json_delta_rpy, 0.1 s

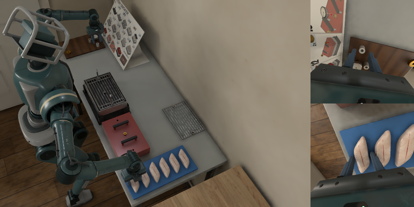R 254 -535 827, 0 0 -100, 100 1 0, 47. L 462 498 859, 0 0 -100, -100 0 0, 36. Base. Camera -24 -1195 2319, 31 55 -78, 89 -46 3

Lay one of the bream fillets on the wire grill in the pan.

{"right": {"grip": 0.40}}
